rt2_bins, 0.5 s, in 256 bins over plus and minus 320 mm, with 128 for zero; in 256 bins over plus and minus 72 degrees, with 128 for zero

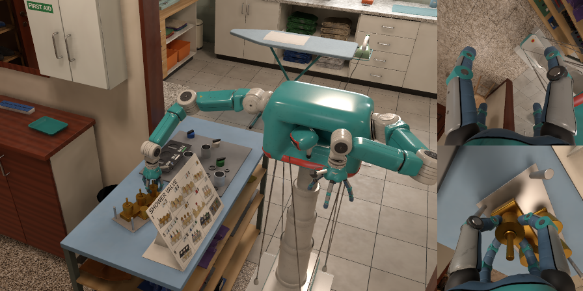R 310 -653 71, 1 0 -100, 100 -1 1, 38, tips 0 -25 123, 25 0 123, 0 26 123, -26 0 123. L 396 140 390, 0 0 -100, 0 -100 0, 126, tips 0 73 123, 73 0 123, 0 -73 123, -73 0 123. Base. Camera 1620 228 1348, -77 -33 -55, -40 91 2

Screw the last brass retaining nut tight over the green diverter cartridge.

0 128 128 128 129 129 23 208 128 128 128 128 128 128 128 128 128 128 128 128 128 128 128 128 128 128 0 128 128 128 128 128 128 128 128 128 128 128 128 128 128 128
